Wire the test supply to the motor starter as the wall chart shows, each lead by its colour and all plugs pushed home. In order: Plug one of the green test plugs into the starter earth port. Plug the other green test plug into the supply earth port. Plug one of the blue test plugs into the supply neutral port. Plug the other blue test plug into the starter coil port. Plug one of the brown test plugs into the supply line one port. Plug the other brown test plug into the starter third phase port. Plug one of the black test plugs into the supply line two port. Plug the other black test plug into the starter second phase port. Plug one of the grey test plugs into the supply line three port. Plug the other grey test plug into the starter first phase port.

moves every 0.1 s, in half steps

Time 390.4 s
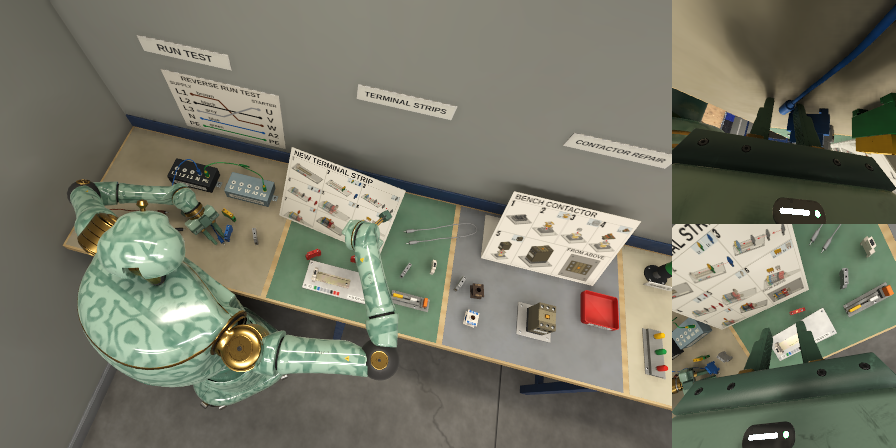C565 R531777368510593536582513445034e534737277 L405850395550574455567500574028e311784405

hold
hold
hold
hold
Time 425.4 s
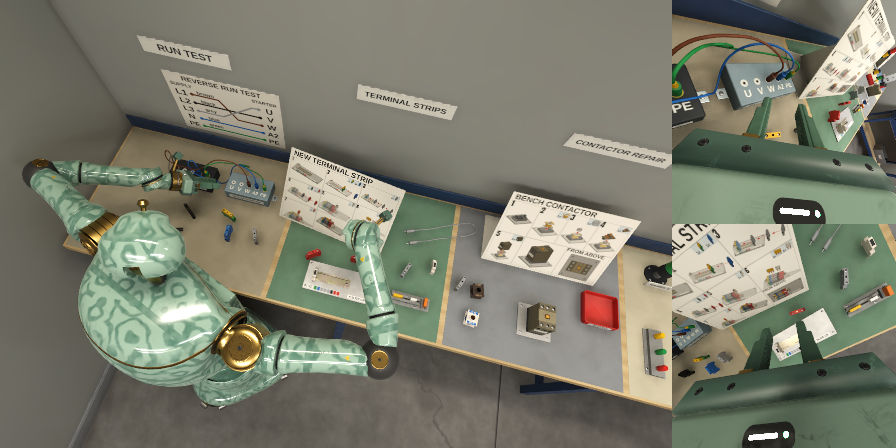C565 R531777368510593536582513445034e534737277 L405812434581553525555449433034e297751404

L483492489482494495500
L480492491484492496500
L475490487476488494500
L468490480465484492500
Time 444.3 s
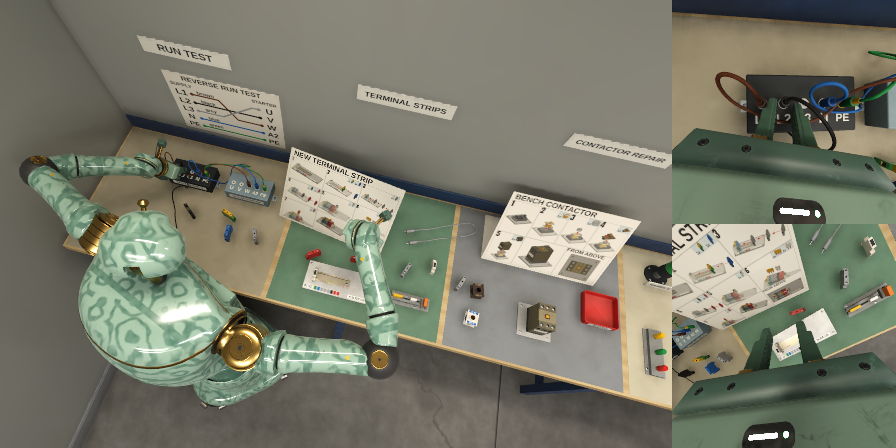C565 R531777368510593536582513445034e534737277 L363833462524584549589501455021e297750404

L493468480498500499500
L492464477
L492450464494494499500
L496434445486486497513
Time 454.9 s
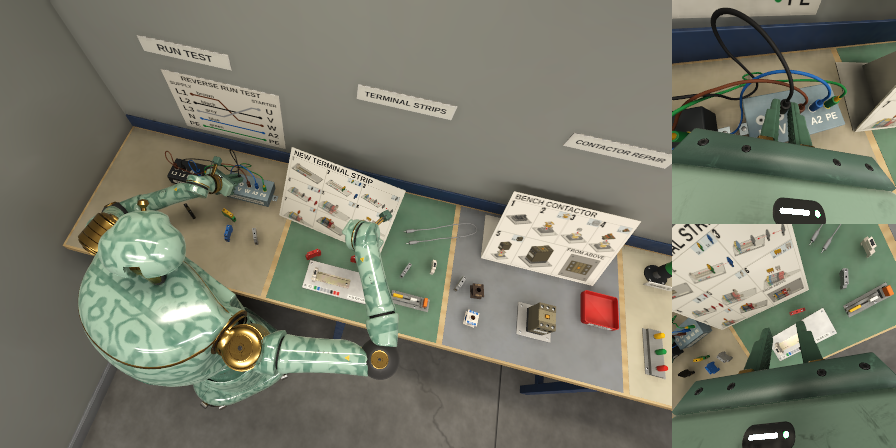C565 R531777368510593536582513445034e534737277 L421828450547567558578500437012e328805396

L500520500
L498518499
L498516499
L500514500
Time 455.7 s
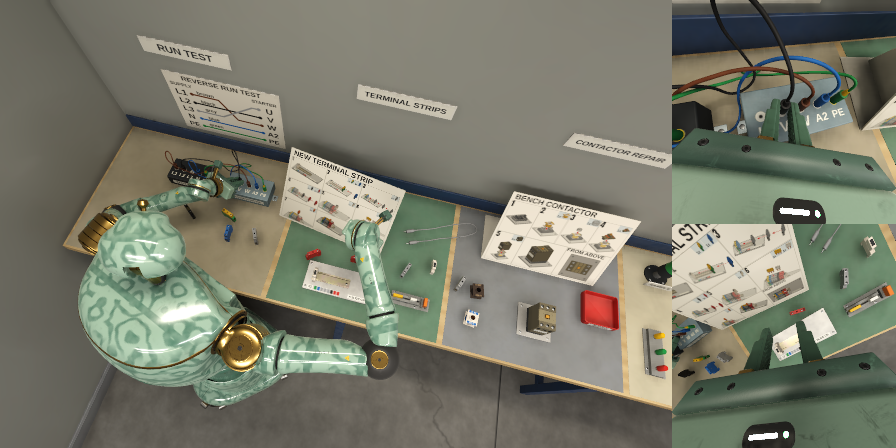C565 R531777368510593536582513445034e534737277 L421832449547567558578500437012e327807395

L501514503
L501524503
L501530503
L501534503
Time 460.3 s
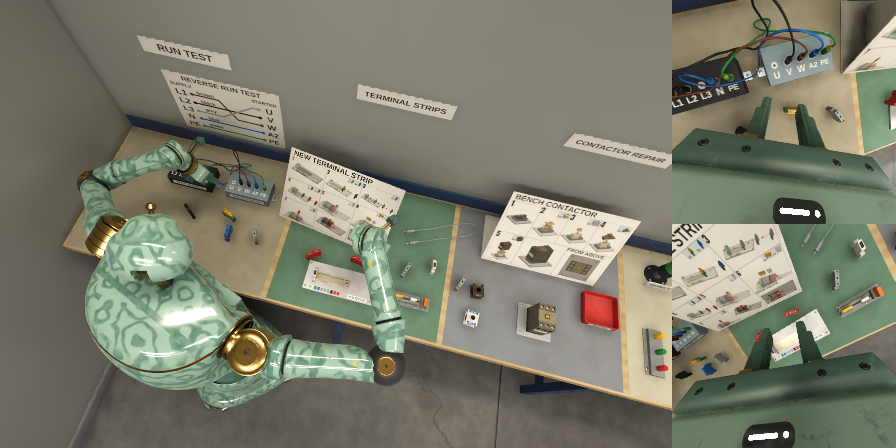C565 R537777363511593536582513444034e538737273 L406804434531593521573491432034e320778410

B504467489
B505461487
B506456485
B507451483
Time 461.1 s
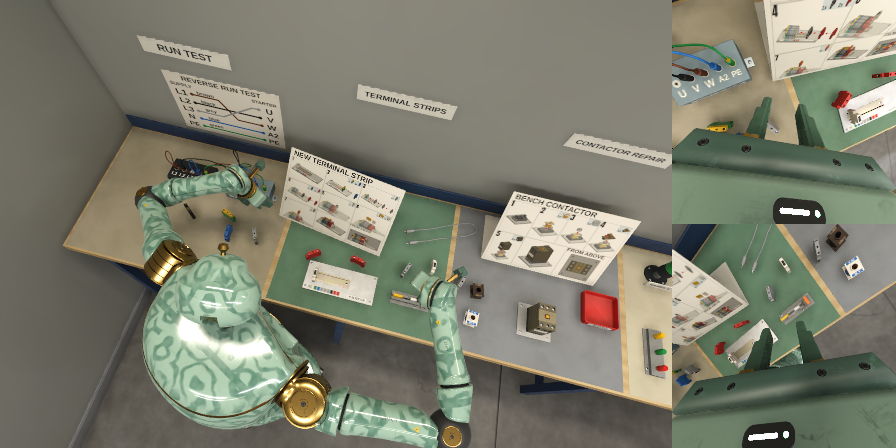C565 R580777327514593535575513436034e569737239 L456804411533593518565491425034e366778397

B508437478
B508436478
B508438479
B508439480
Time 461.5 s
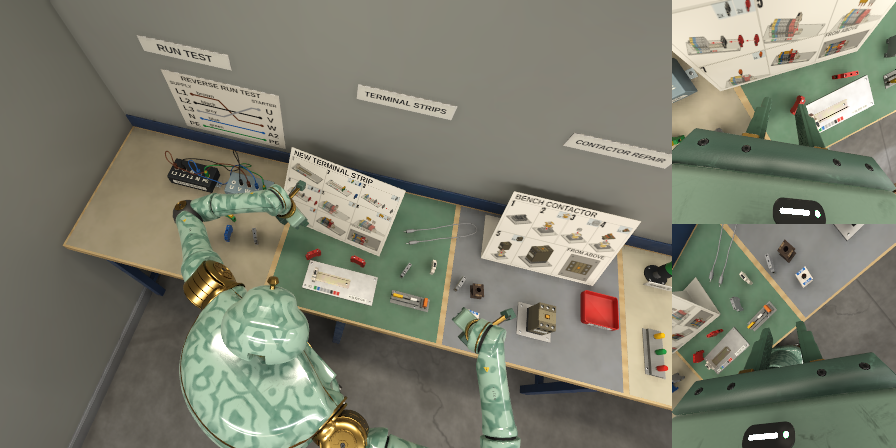C565 R605777301516593534571513431034e589737215 L487804393534593516560491421034e397778386

B508441480
B507444481
B507448482
B507453484
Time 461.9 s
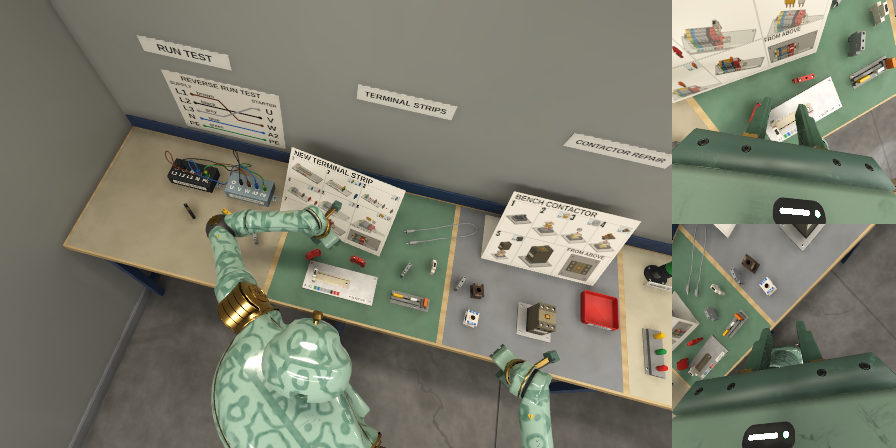C565 R624777281518593533567513427034e605737192 L511804378535593514556491418034e423778374

B506458485
B505463487
B504470490
B503477492
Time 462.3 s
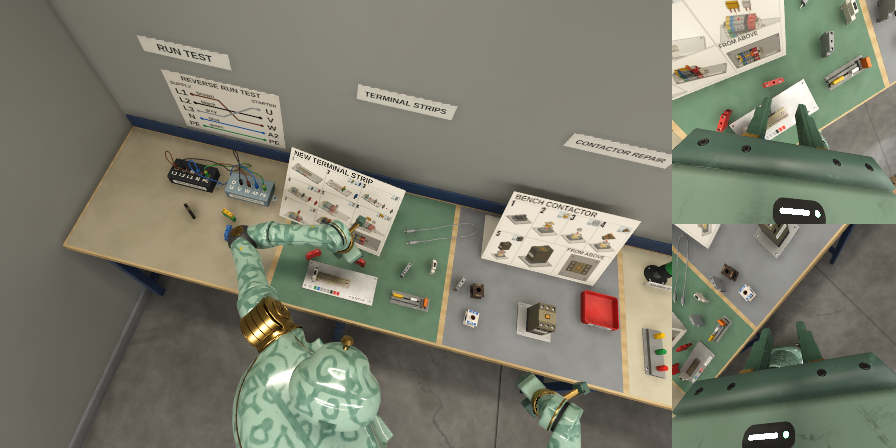C565 R638777263519593533564513425034e615737176 L529804365535593513553492416034e440778365

B502483494
B502490497
hold
B503499499
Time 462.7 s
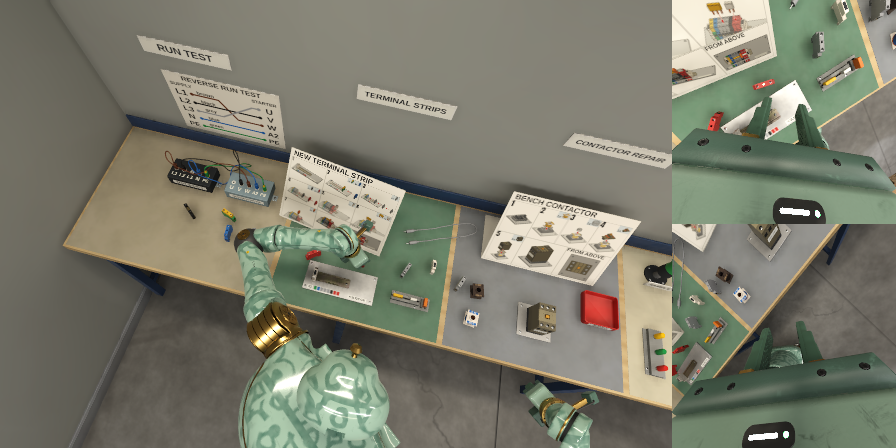C565 R641777259519593532564513424034e618737172 L533804363535593512552491415034e445778363

B507497497
B511494495
B515492494
B519490493
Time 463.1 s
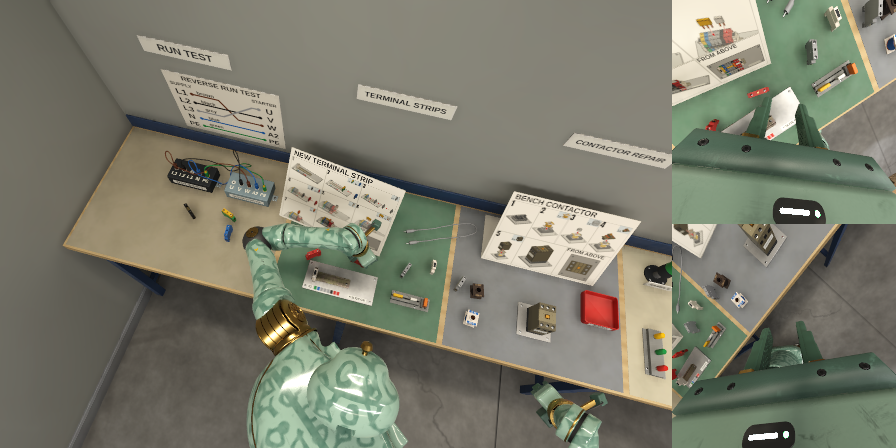C565 R647777259520593532562513423034e622737171 L541804363536593512551491414034e452778364

B522489492
B524488491
B526487490
B528486489
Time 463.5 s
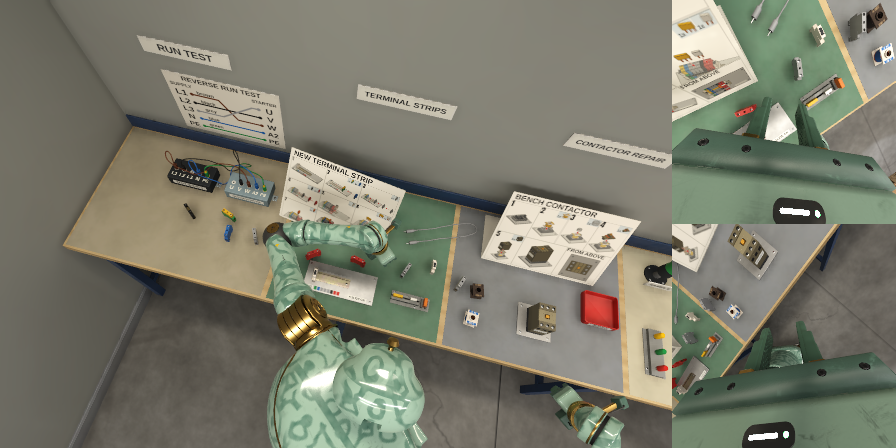C565 R659777257521593531560513421034e631737170 L556804365536593511548491413034e466778368

B529485489
B529485489
B529485489
B528486490
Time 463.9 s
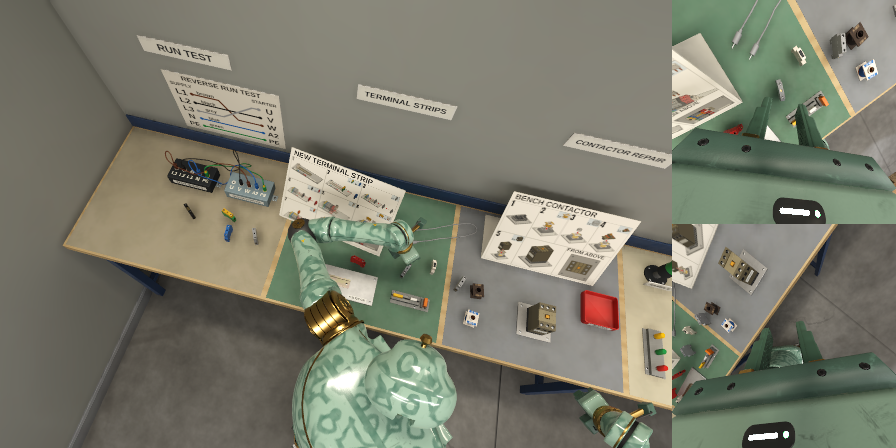C565 R674777254522593531558513419034e643737168 L574804365536593509545491411034e485778372

B526487490
B524488491
B521489492
B518490493
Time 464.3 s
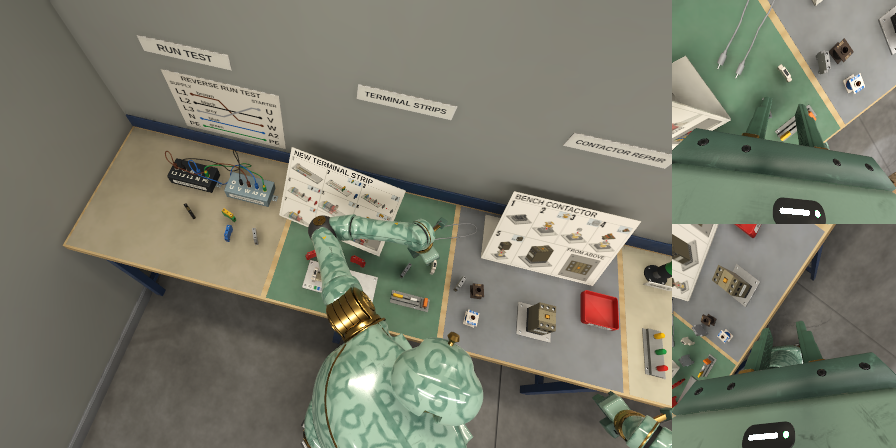C565 R685777252523593530555513418034e652737167 L589804366536593508543491410034e500778374

B515492494
B511495496
B507497497
hold
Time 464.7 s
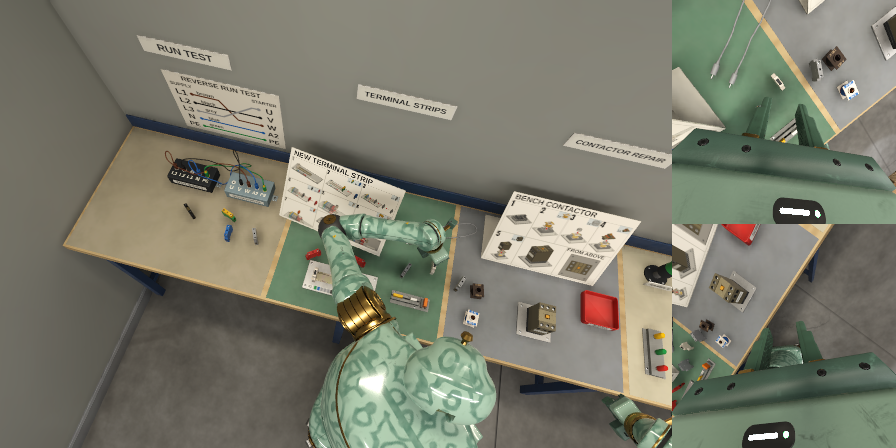C565 R690777251523593530554513417034e657737166 L595804366536593508542491410034e508778375

hold
hold
L488494498
L474490497499500502500
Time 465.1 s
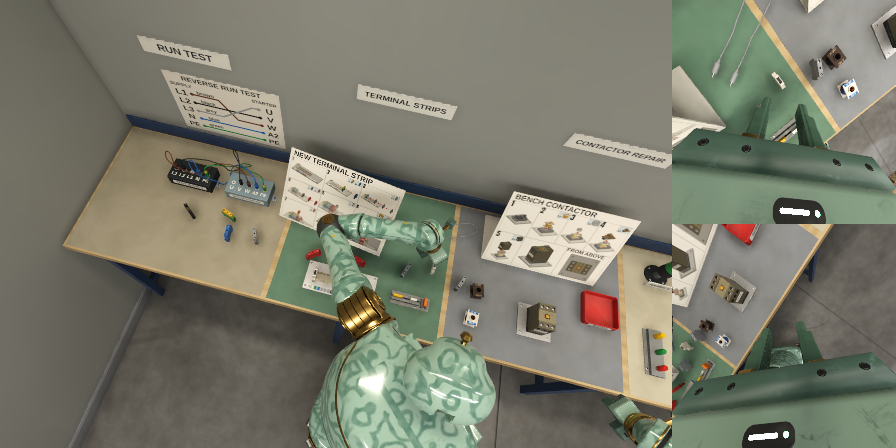C565 R690777251523593530554513417034e657737166 L594804365537593508542491410034e507777375

L459488505497504514500
L450492516495508527500
L460508540490512543500
L477528563486516554500
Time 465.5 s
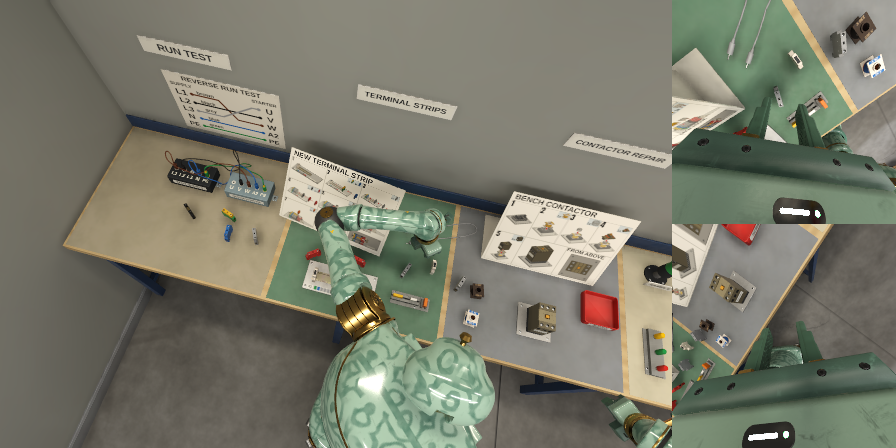C565 R690777250523593530554513417034e657737166 L584804371513599501537496407034e505770378

L498548574488518555500
L512566575490518552500
L517578569490516547500e601510503
L519584561492514544500e602504497
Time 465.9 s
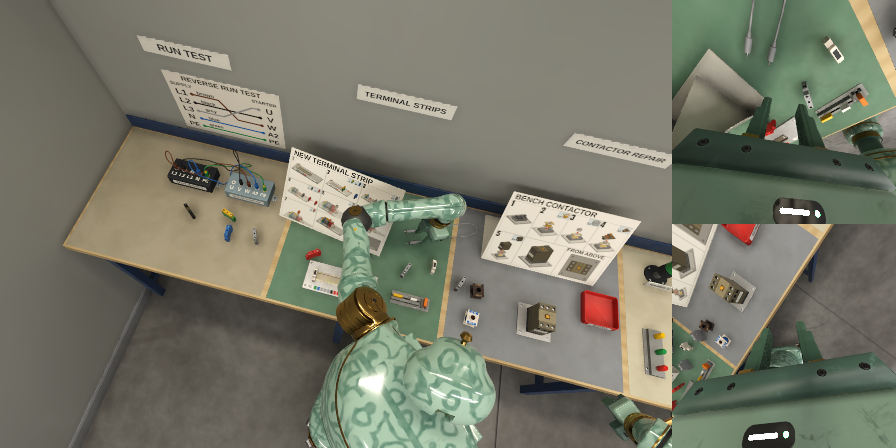C565 R690777251523593530554513417034e657737166 L587819386476597492526498403034e525772380

L519586549495514538500e602508488
L517588539495512534500e600520475
L511580526497510526500
L506570515499508518500
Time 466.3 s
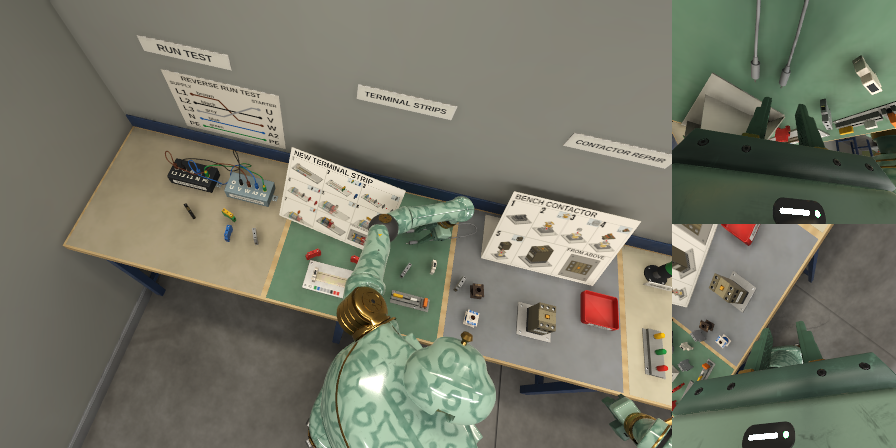C565 R690777251523593530554513417034e657737166 L590837394453588490518499402034e546776375

L503552506501504510500
L501534503
L500520500
L500512500
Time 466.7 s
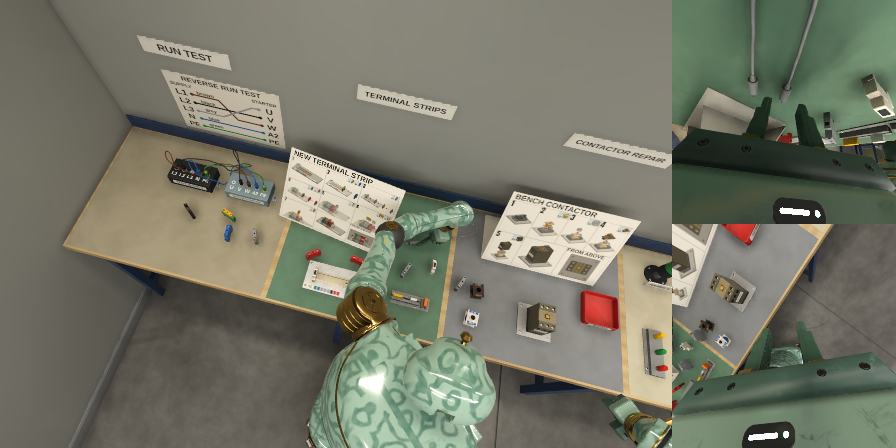C565 R690777251523593530554513417034e657737166 L590843395450586491518500402034e552780371

L500506500
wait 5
L500498500
hold
hold
L501500498
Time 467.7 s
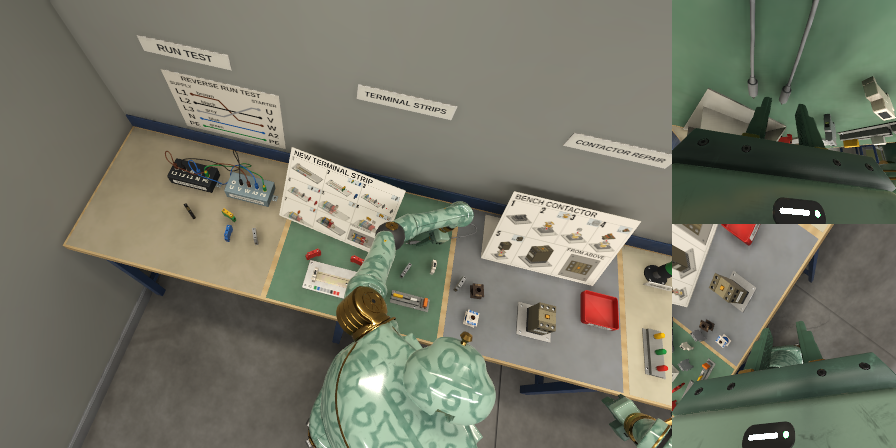C565 R690777251523593530554513417034e657737166 L590844395451587491517500402034e552781371

hold
hold
L496500500500502500500
L492502498500504500500
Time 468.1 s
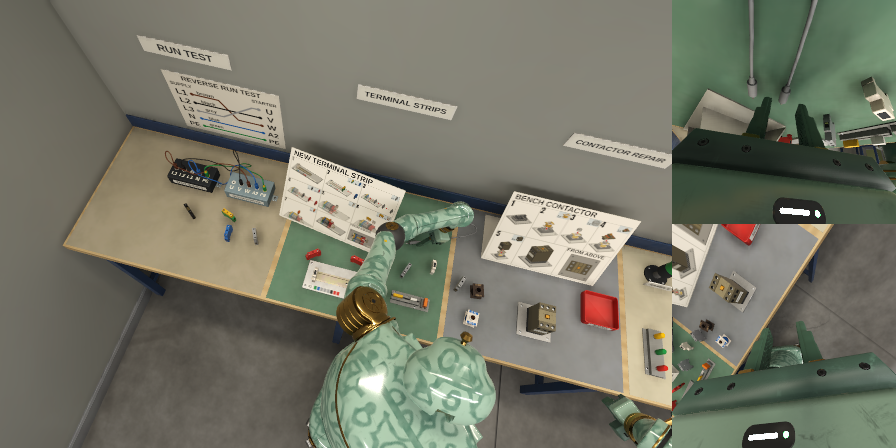C565 R690777251523593530554513417034e657737166 L590844395451587492517500401034e552781371

L490504497500504500500
L492504498
L496506500500502500500
L498510499
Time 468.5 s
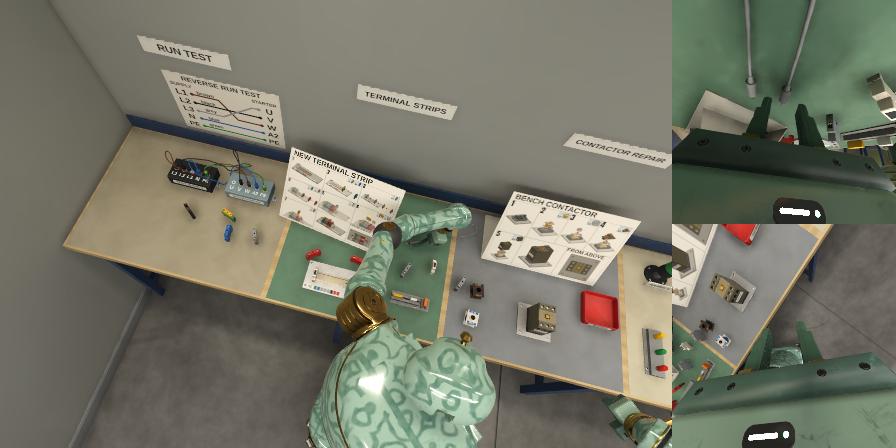C565 R690777251523593530554513417034e657737166 L589845394450587493515500401034e550782371

L498512499
L498510499
L500510500
L500510500
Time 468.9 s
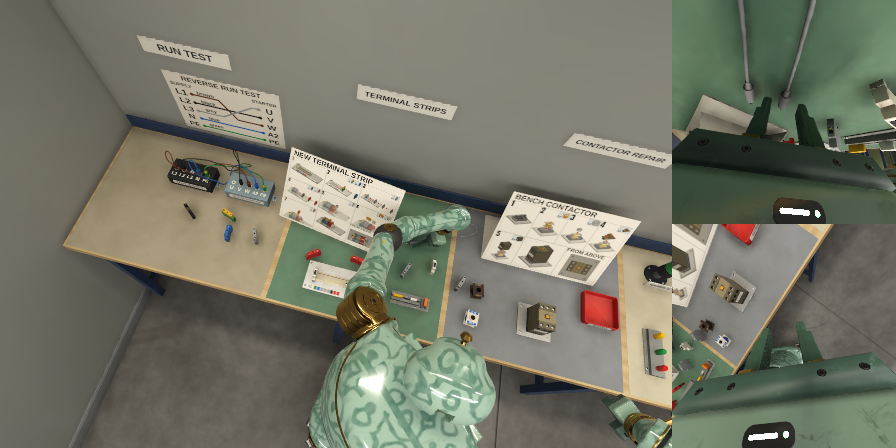C565 R690777251523593530554513417034e657737166 L588848394450586493514500401034e551783370

L500510500
L500510500
L498510499
L498510499
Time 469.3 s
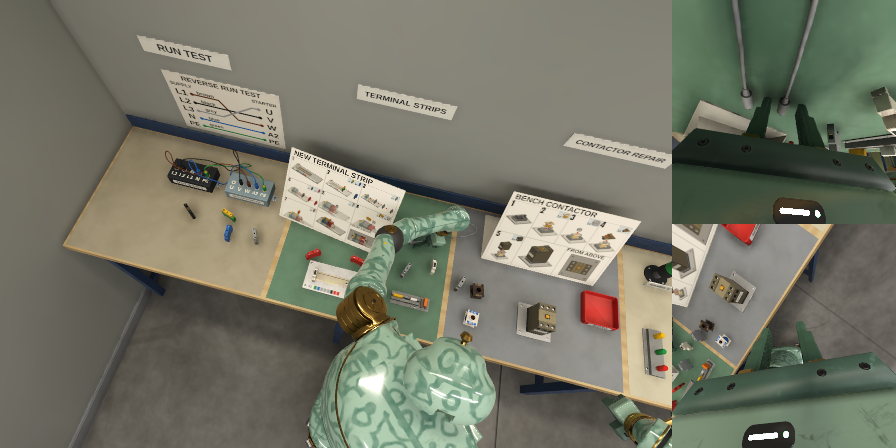C565 R690777251523593530554513417034e657737166 L589850394450587493514500401034e552784369

L500510500
L500500500
hold
hold
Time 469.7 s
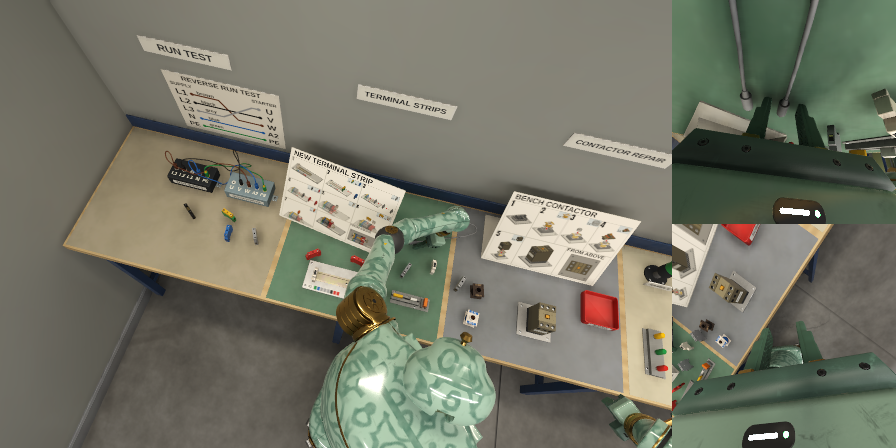C565 R690777251523593530554513417034e657737166 L589851394450586493514500401034e552784369

hold
hold
hold
L500500500500500500466
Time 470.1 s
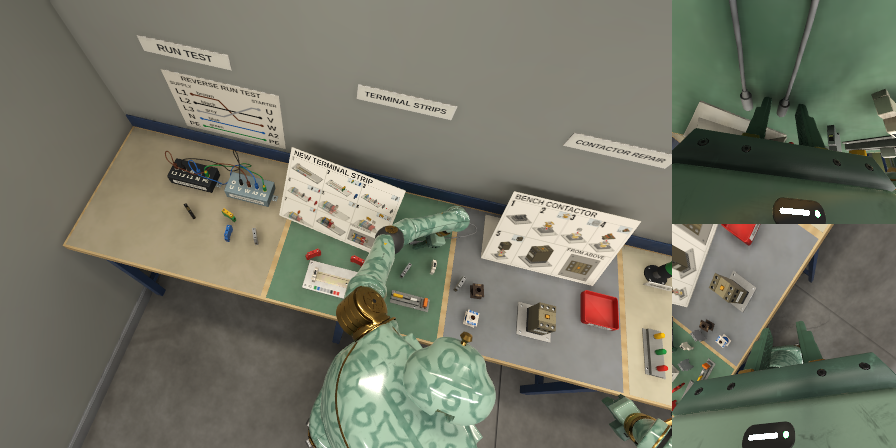C565 R690777250523593530554513417034e657737166 L589851394450587493514500401034e552784369

hold
hold
hold
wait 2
L498498499
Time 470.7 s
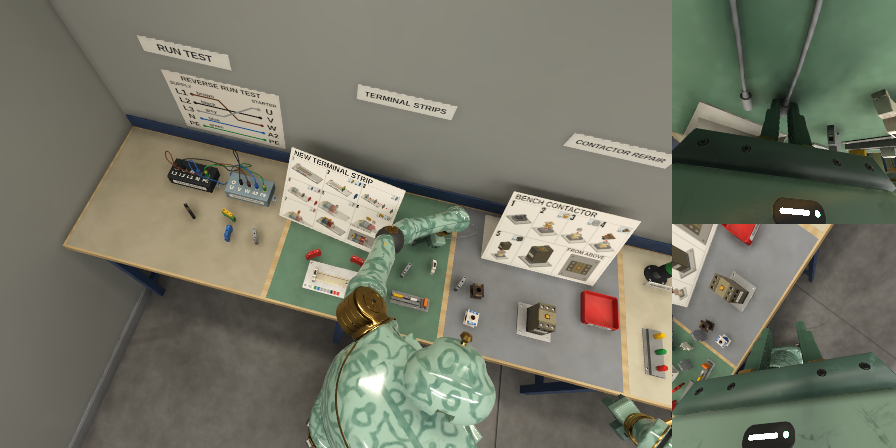C565 R690777250523593530554513417034e657737166 L589851394450587493514500401012e552784369

hold
L500496500
L501490503
L501480507
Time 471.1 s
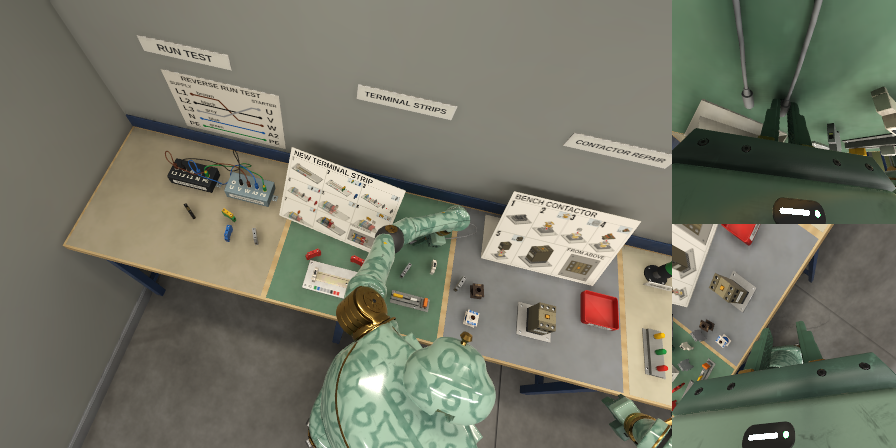C565 R690777251523593530554513417034e657737166 L589849395450586493514500401012e552784369

L501468514
L504454518499500497500
L502442522501500494500
L502428526501500489500
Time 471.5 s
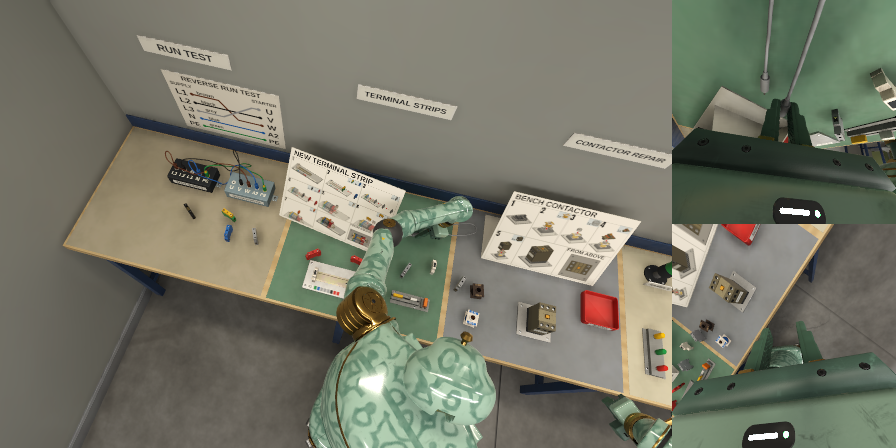C565 R690777251523593530554513417034e657737166 L589839399453588494514500401012e550779373

L503414529501500487500
L502402530501500485500e469442531
L500396530502500480500e460436531
L497392526502500476500
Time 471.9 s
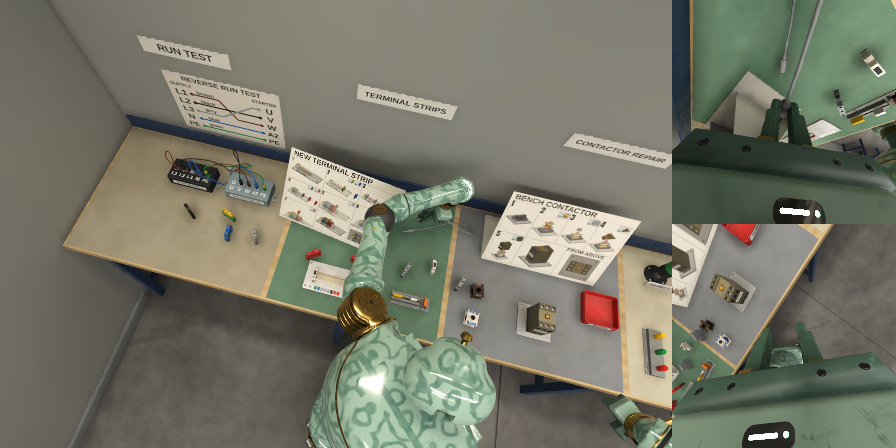C565 R690777251523593530554513417034e657737166 L590817406466594495514500401012e542767379

L495390522502498471500
L493388517503498470500
L491386513503500470500
L486388508504500468500
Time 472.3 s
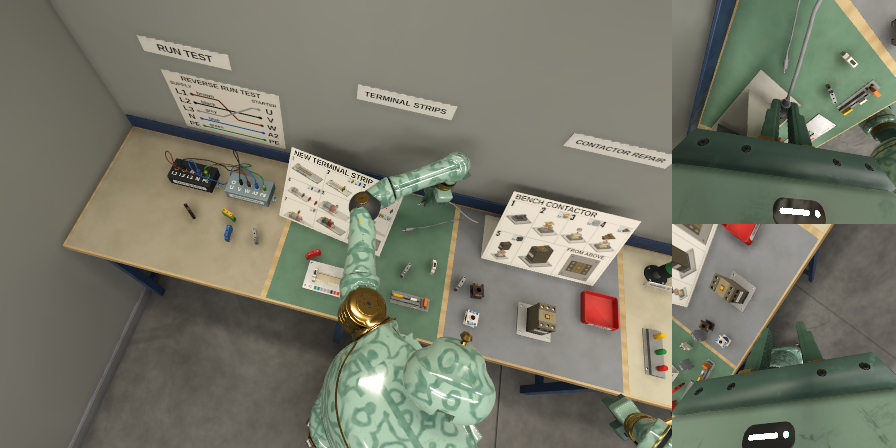C565 R690777251523593530554513417034e657737166 L588792409489599498514499401012e530755383

L485386503504500468500
L482386499504500468500
L484386496504500468500
L483388493502500467500e462474498
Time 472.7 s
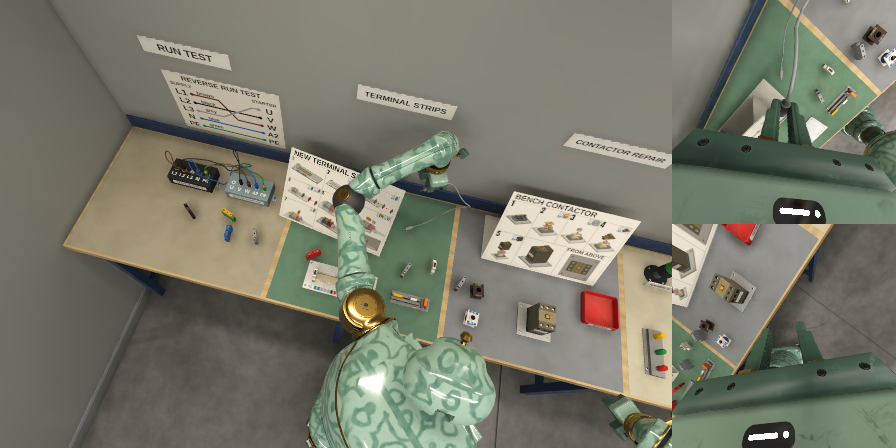C565 R690777251523593530554513417034e657737166 L584767409514599501514499401012e518747384

L483386489502502467500
L483386486504502468500
L485386482504500468500
L489388478505500466500
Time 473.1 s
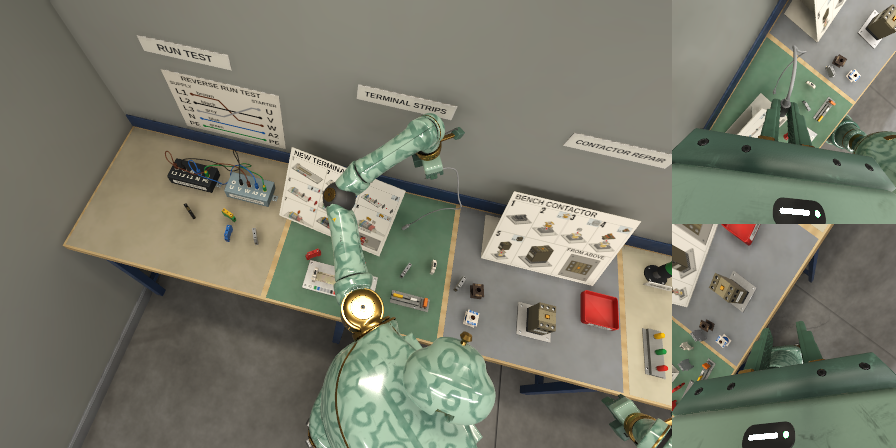C565 R690777251523593530554513417034e657737166 L581745406535594503513499401012e511741382

L494388474505500466500
L498390467504500468500
L502394460504500468500
L507402449505500466500
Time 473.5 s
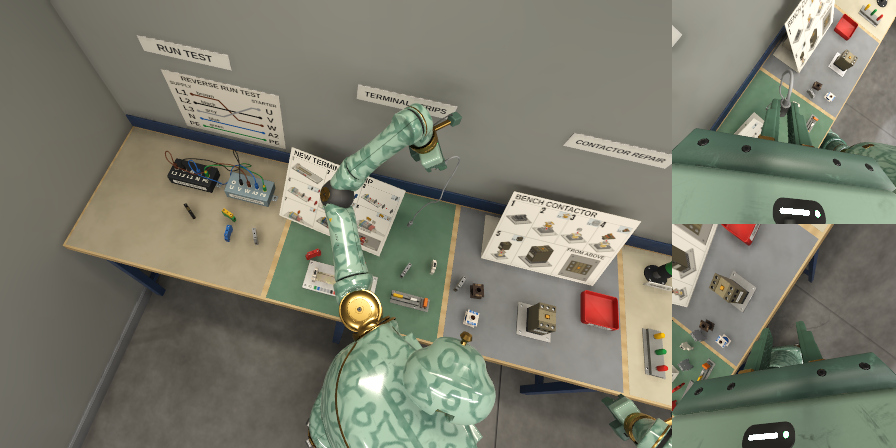C565 R690777251523593530554513417034e657737166 L580719397559580507513499401012e509736382

L510410440505500466500
L514422428504500468500
L517432418503502470500
L518444409503502474500
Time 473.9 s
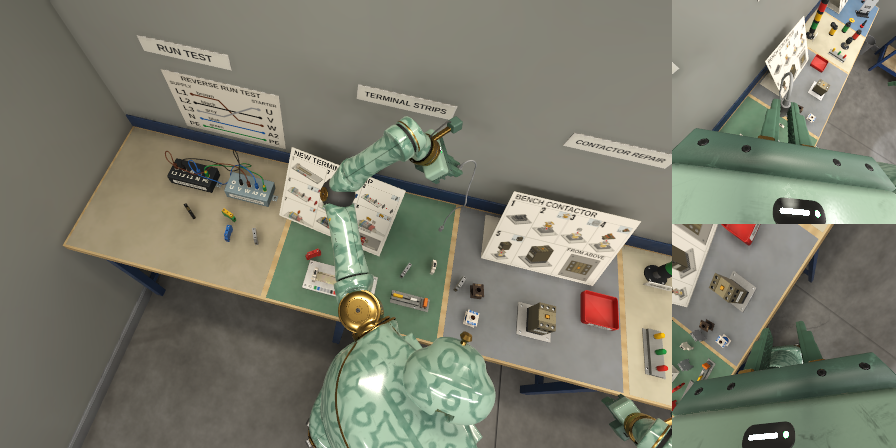C565 R690777251523593530554513417034e657737166 L583702381576564509512500401012e510733381

L520456401504500477500
L521466395503500481500
L520476392501502487500
L520484397500502491500
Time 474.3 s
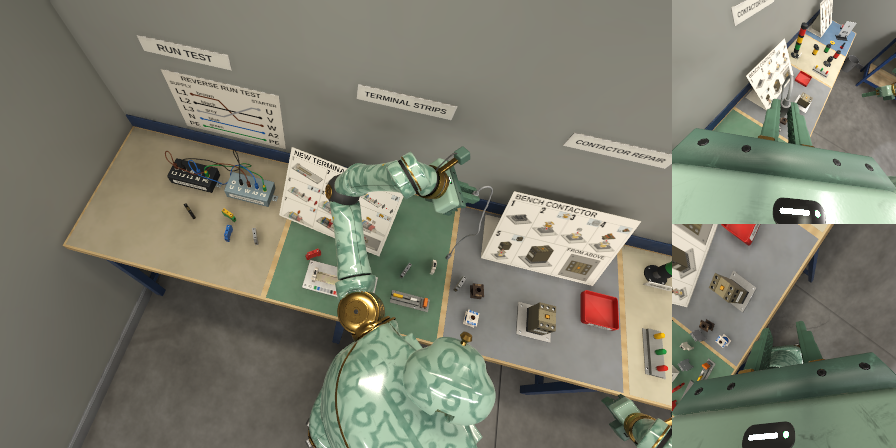C565 R690777250523593530554513417034e657737166 L587696358583554511513500401012e513728381

L518490405499502493500
L516494417
L512496432
L509496446
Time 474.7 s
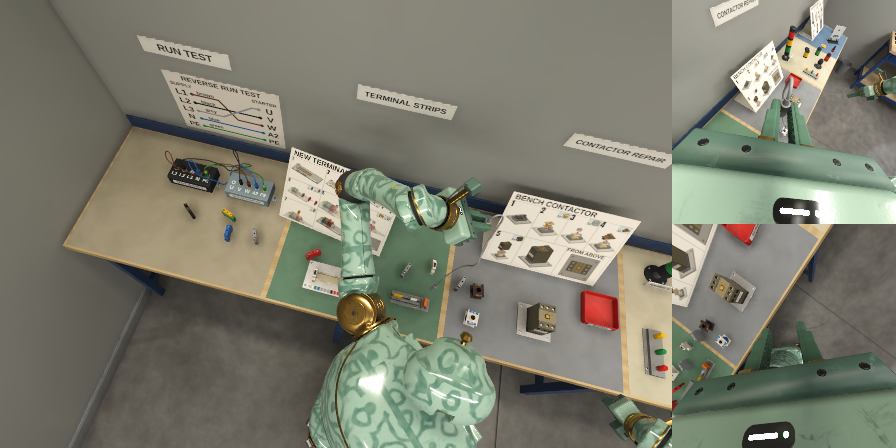C565 R690777250523593530554513417034e657737166 L591695341585552510512500401012e519720379

L506498460500500500500
L505498475
L502498488
hold
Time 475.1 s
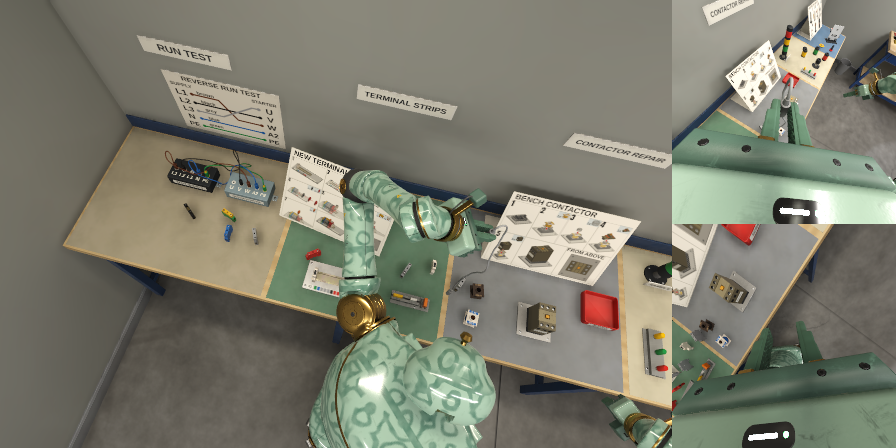C565 R690777251523593530554513417034e657737166 L592694337585552510512500401012e522716378

hold
L498500499
hold
hold
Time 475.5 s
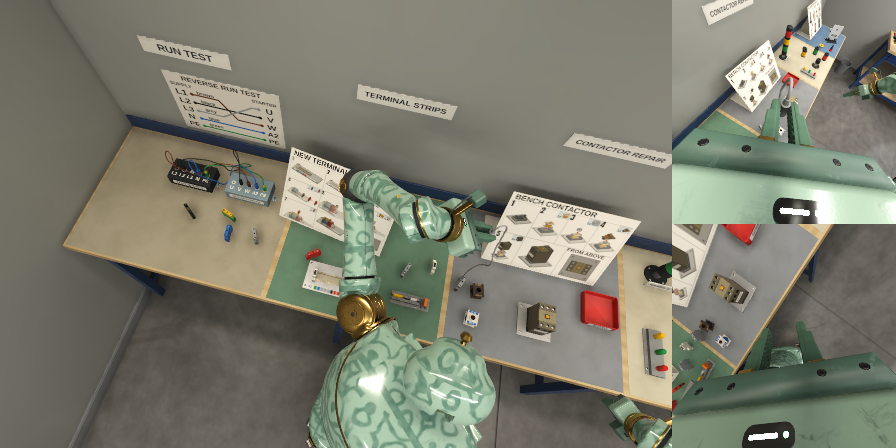C565 R690777250523593530554513417034e657737166 L592695336585552510512500401012e522716378

hold
hold
hold
hold
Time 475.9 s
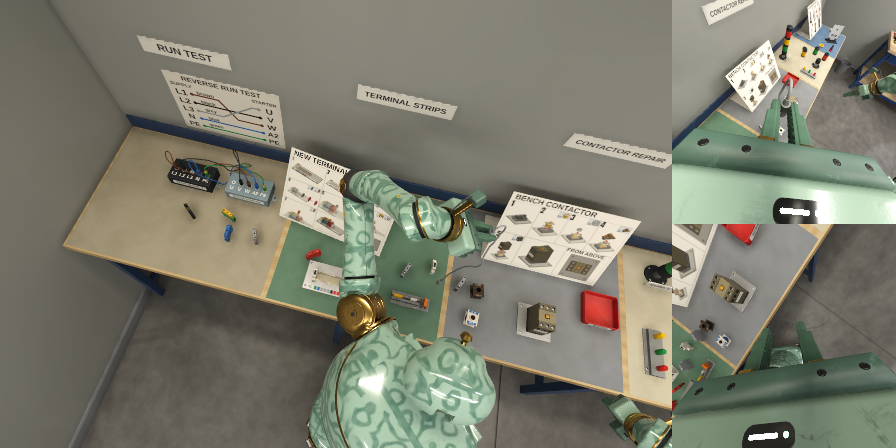C565 R690777250523593530554513417034e657737166 L592695336585552510512500401012e522716378

hold
hold
hold
hold
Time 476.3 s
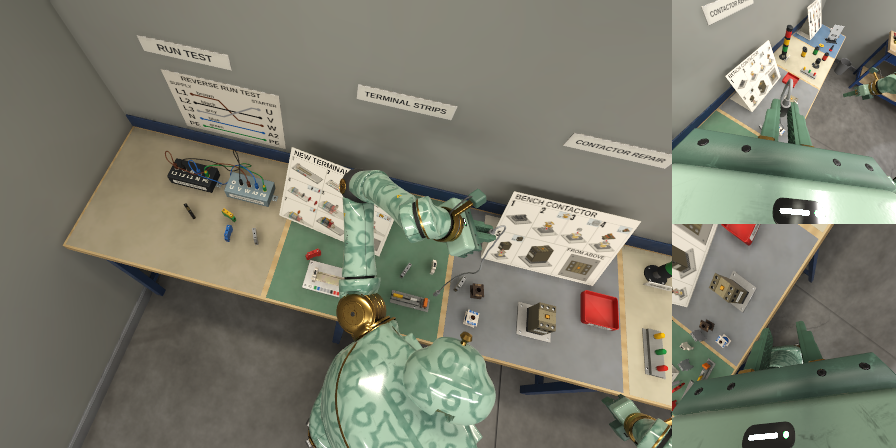C565 R690777250523593530554513417034e657737166 L592695337585552510512500401012e522716378

hold
hold
hold
hold
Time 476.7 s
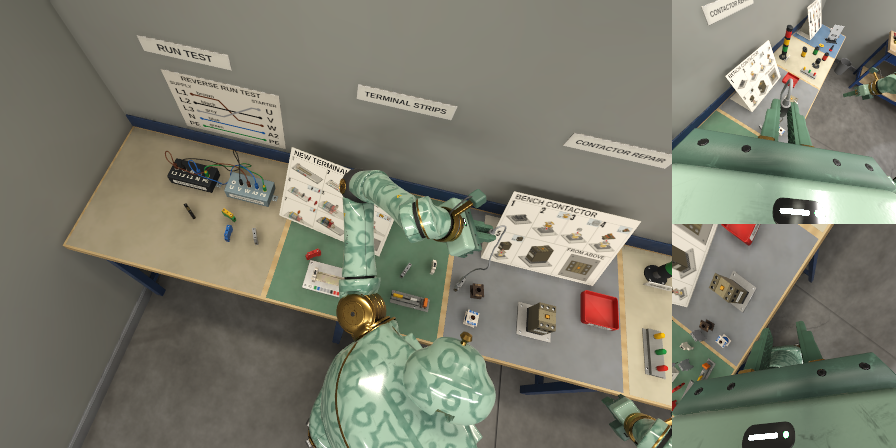C565 R690777251523593530554513417034e657737166 L592695337585552510512500401012e522716378

hold
hold
hold
hold
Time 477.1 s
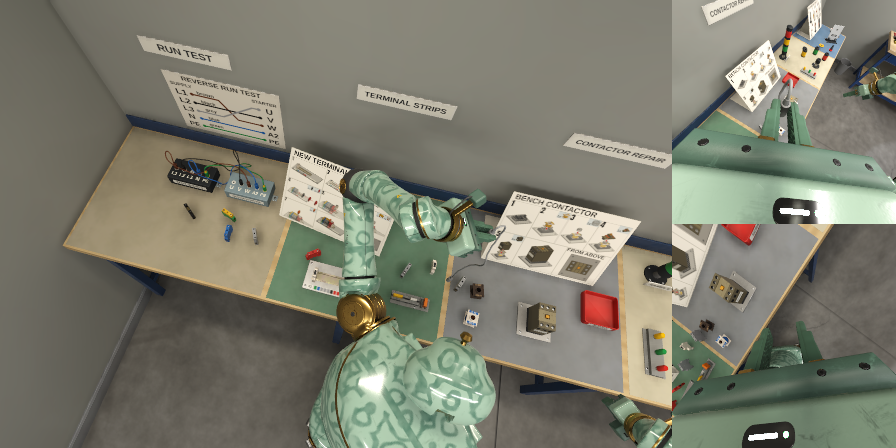C565 R690777251523593530554513417034e657737166 L592695337585552510512500401012e522716378

hold
hold
hold
hold
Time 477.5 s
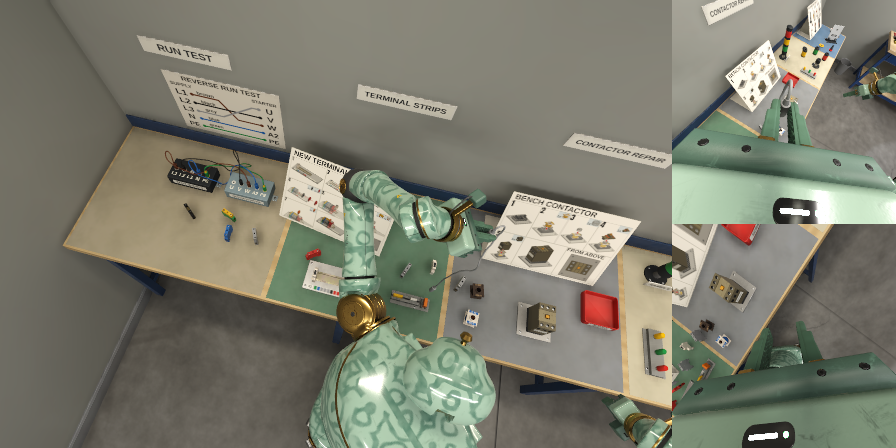C565 R690777251523593530554513417034e657737166 L592695337585552510512500401012e522716378

hold
hold
hold
hold
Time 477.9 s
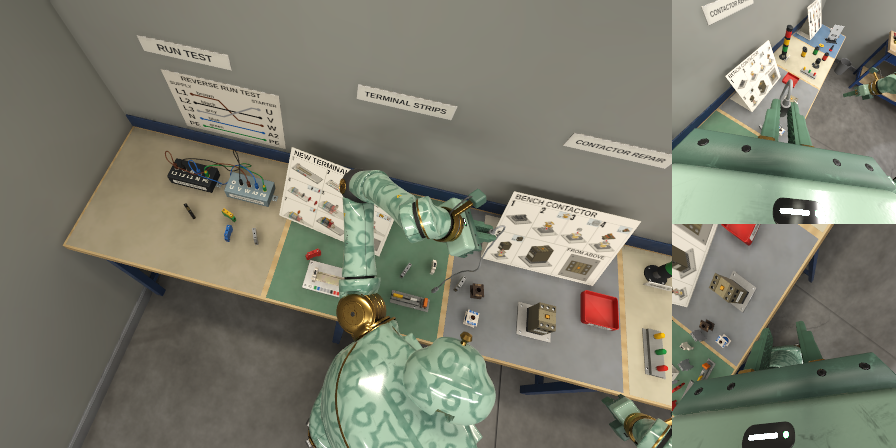C565 R690777251523593530554513417034e657737166 L592695337585552510512500401012e522716378

hold
hold
hold
hold
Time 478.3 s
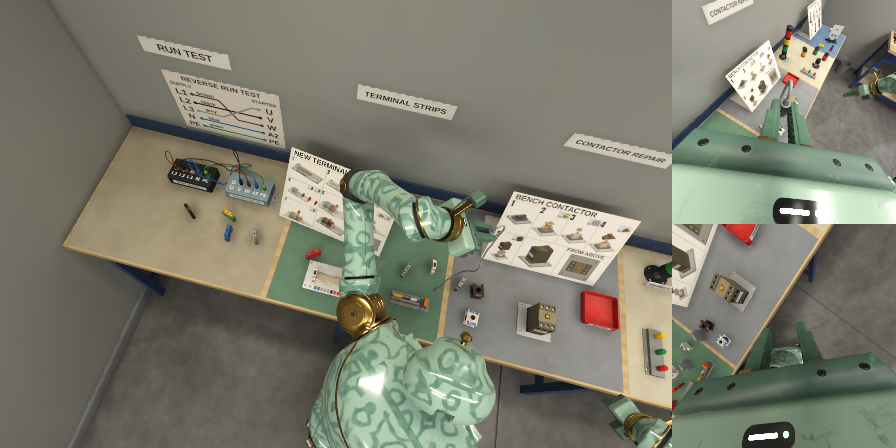C565 R690777251523593530554513417034e657737166 L592695337585552510512500401012e522716378

hold
hold
hold
hold
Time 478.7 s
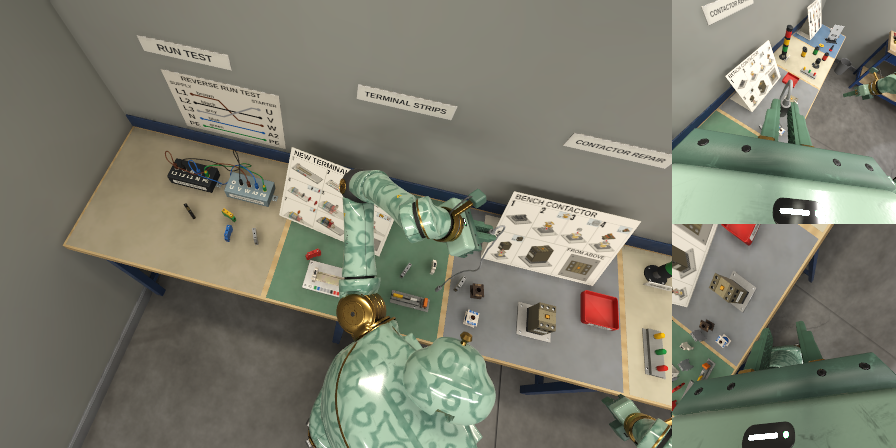C565 R690777251523593530554513417034e657737166 L592695337585552510512500401012e522716378

hold
hold
hold
hold
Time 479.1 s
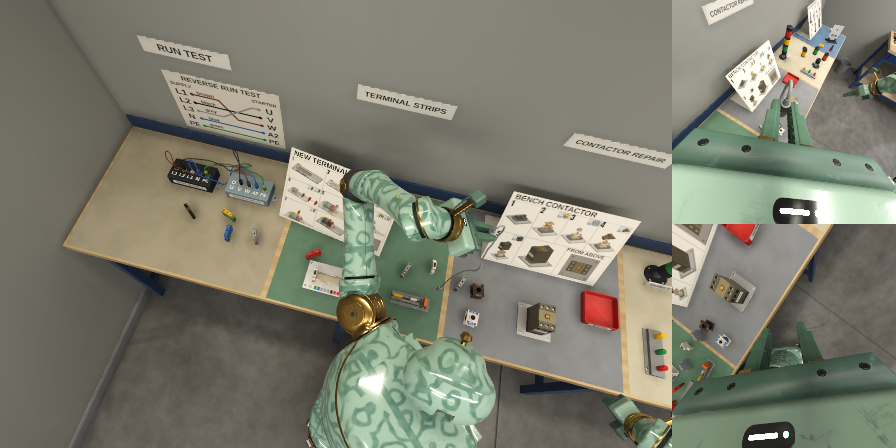C565 R690777251523593530554513417034e657737166 L592695337585552510512500401012e522716378

hold
hold
hold
hold
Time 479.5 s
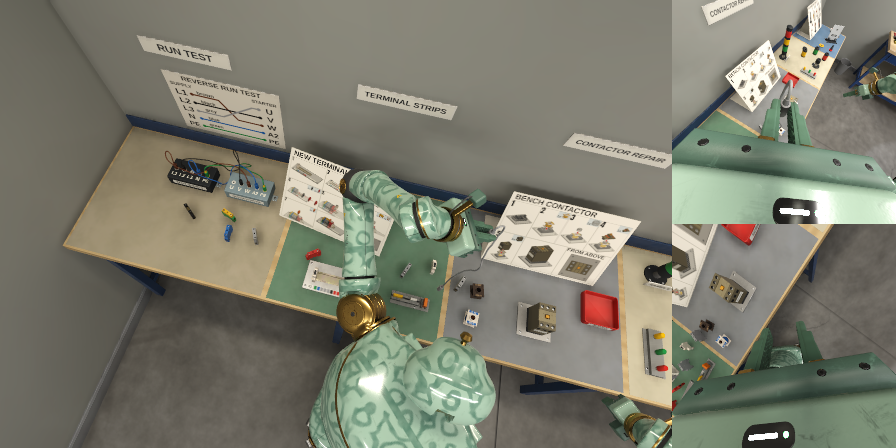C565 R690777251523593530554513417034e657737166 L592695337585552510512500401012e522716378

hold
hold
hold
hold
